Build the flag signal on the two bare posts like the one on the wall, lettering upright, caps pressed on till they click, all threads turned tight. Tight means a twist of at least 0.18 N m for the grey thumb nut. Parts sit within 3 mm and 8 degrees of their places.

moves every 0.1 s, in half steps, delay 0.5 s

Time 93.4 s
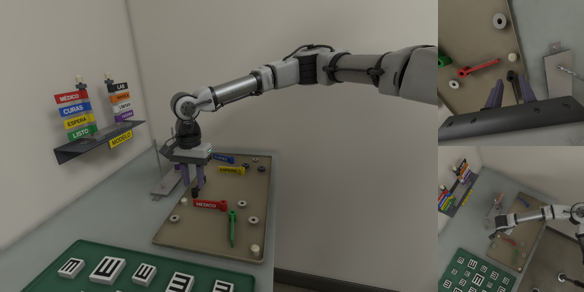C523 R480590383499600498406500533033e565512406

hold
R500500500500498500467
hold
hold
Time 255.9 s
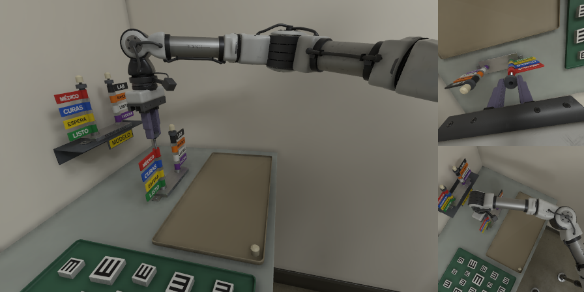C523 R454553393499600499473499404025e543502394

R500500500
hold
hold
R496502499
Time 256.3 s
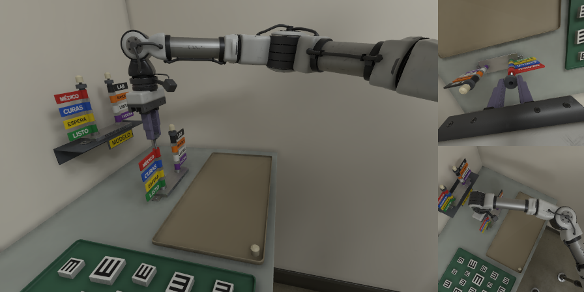C523 R454553393499600499473499404025e543502394

R494504499
R500504498
R506502499
R502502502
R497502504
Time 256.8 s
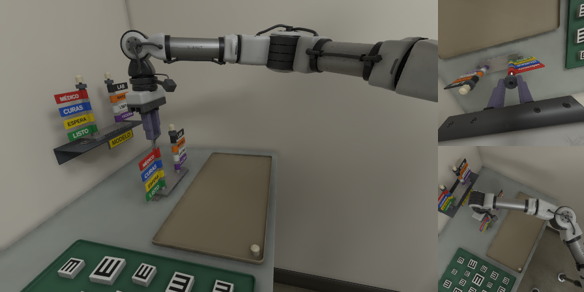C523 R454553393499600499473499404025e543502394

hold
R500502500
hold
hold
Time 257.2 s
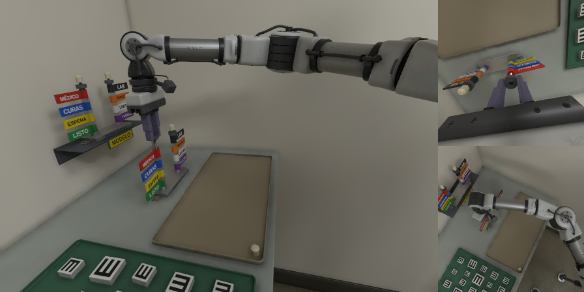C523 R453554393499600499473499404025e543502394

hold
R500502500
R500506500
R500510500
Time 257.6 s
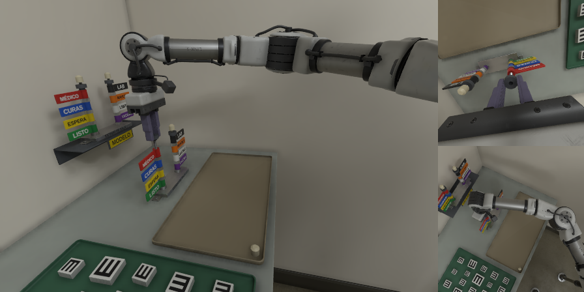C523 R453554393499600499473499404025e543502393

R500512500
R500512500
R500512500
R500510500
R500510500
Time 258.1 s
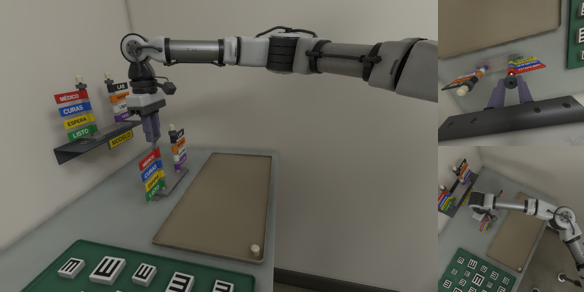C523 R453555393499600499473499404025e543503394

R500510500
R500512500
R500510500
R500500500
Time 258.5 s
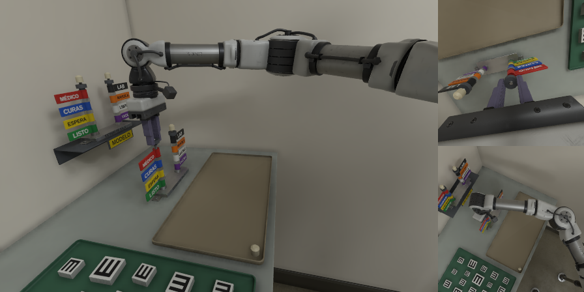C523 R453558393499600499473499404025e543504394

hold
hold
hold
hold
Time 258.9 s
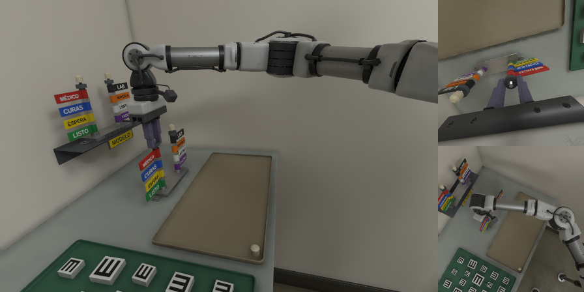C523 R453559393499600499473499404025e543505394

hold
R500500500500500500517
hold
hold
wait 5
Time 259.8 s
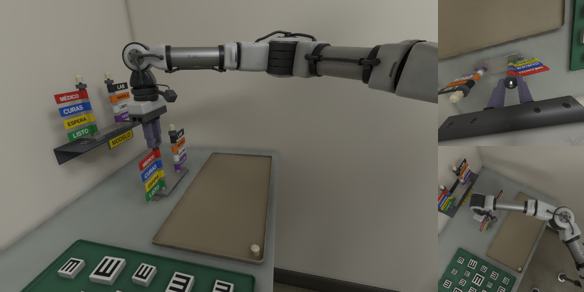C523 R453559393499600499473499404025e543505394

R489486504498504500500
R480472506498516500500
R491462502497548495500
R511462498496582491480
R530472492494598491500
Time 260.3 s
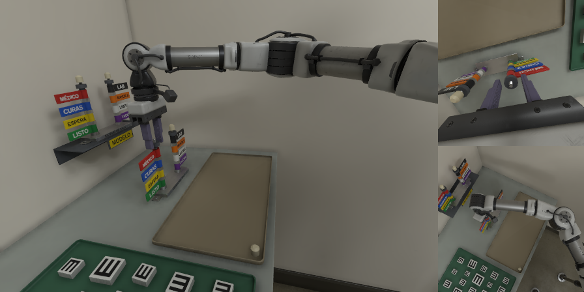C523 R453559393499600499473499404042e543505394

R543482489491602492500
R550490486489602494500
R548494483489602496500
R541500482488602498500
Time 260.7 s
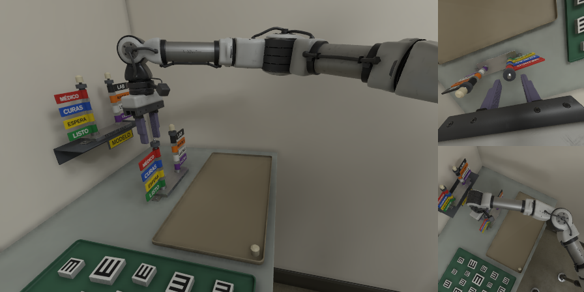C523 R451555394501600497457498410042e540503391

R529504479485602501500
R515510477487602503500
R506514473489602504500
R494520470489602506500
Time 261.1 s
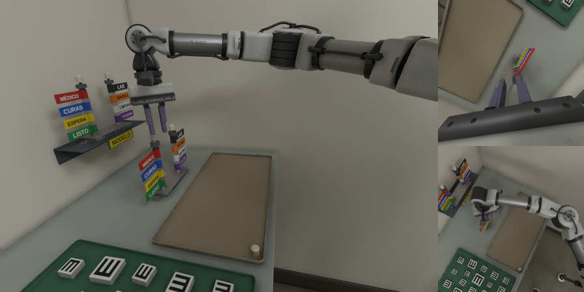C523 R459550391503599489407498463022e547500396

R484526470490602510500
R476530468494602511500
R474530466496600511500
R472528466498596512500
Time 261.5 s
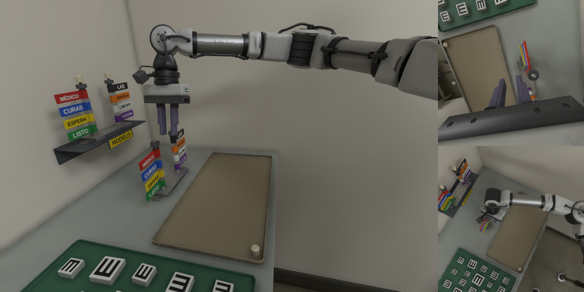C523 R466550387491598481407499537022e560501403

R472528468498594512500
R472528470500594512500
R472530468502594511500e433498470
R472530468506596511500e416516462
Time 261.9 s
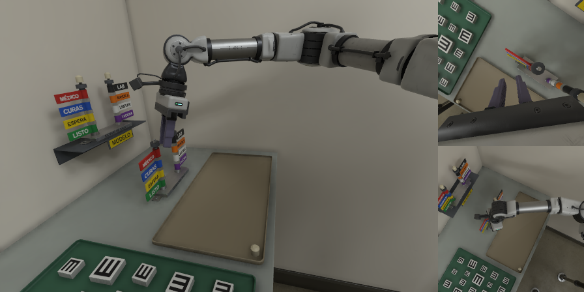C523 R463556380473596488459500591022e566499405

R470532467508600510500
R470532467509602508500
R470534465511602506500
R475540474511602504500e393528404
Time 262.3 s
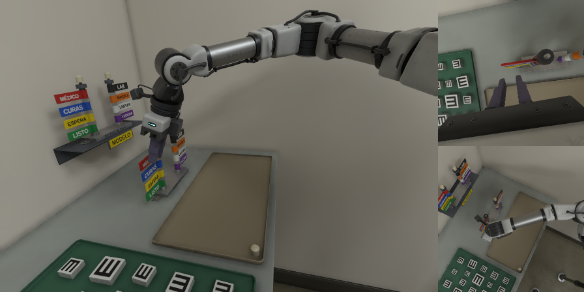C523 R457562373465593509527501596022e560493401

R478548487512604502500e404542400
R489552514510584500500
R505556546506550499500
R512548562504522501500
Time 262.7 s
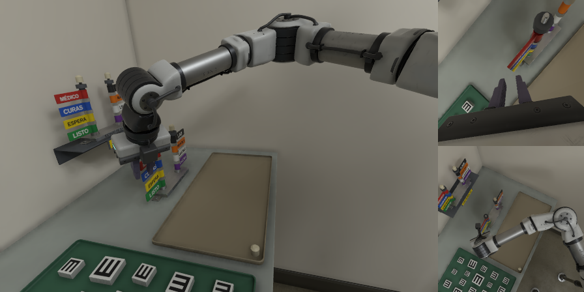C523 R451570366477590536585500553022e539496390

R512534551
R507522534
R506514520500500500500
R504506509500500500478
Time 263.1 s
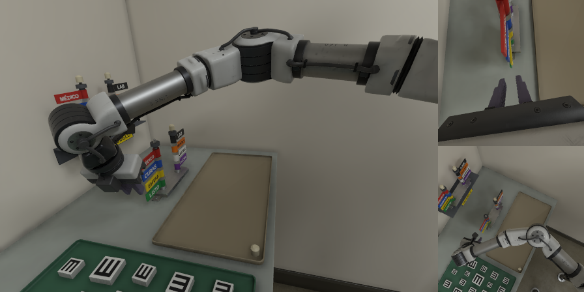C523 R447580364509587549599499484022e520505370

hold
hold
hold
hold
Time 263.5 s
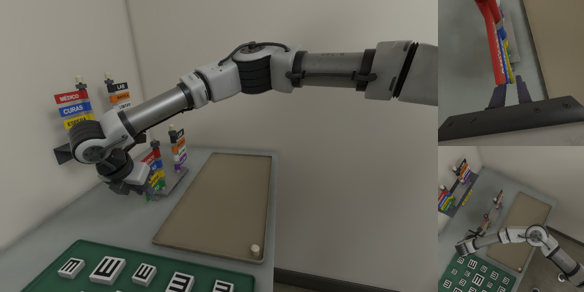C523 R449588375514586550597499474022e521510373

hold
hold
hold
R500500502500500500512
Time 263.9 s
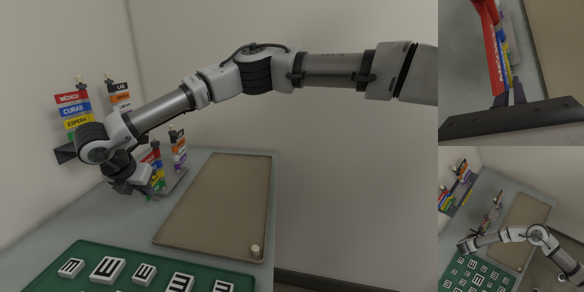C523 R449589376514586550597499474005e522510374

hold
R500500500
hold
hold
hold
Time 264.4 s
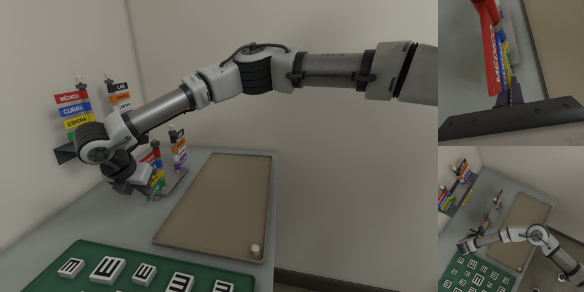C523 R449589376514586550597499474004e522510374

hold
hold
R497488487
R492474472500498500500
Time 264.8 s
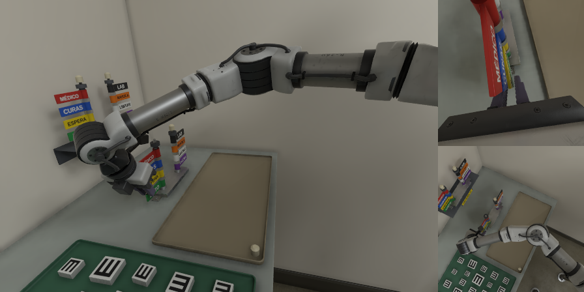C523 R449589376514586550597499474016e522510374

R487452456498482502500
R486434448496462501500
R488422459492434500500
R493424474488412498526
R498430489488402498500
